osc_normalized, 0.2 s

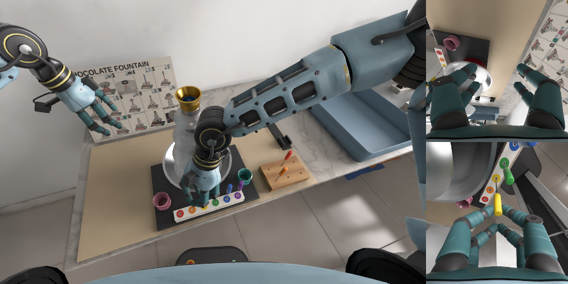R 277 34 188, -25 22 -94, -71 -70 3, 6, tips 18 -10 131, 19 12 131, -19 6 130, -19 -4 130. L 483 280 279, 11 -23 -97, 91 42 0, 65, tips 18 40 131, 19 -41 131, -19 -40 131, -19 40 131. Base. Head -3 54. Camera 127 -2 638, 59 -3 -81, -5 -100 0

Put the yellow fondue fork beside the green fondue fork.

[0.001, 0.001, -0.021, 0.000, 0.000, 0.000, 1.00, 0.000, 0.000, 0.000, 0.000, 0.000, 0.000, 0.000, 0.000, 0.000, 0.000, 0.000, 0.000, 0.000, 0.000, 0.000, 0.000, 0.000, 0.000, -0.16, 0.000, 0.000, 0.000, 0.000, 0.000, 0.000, 0.000, 0.000, 0.000, 0.000, 0.000, 0.000, 0.000, 0.000, 0.000, 0.000, 0.000]
